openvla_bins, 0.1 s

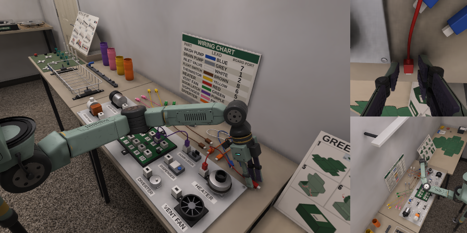R 266 215 695, 30 92 23, 72 -38 58, 30. Base. Camera 1450, 3 -82 -57

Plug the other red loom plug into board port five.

128 128 128 128 128 128 1 128 128 128
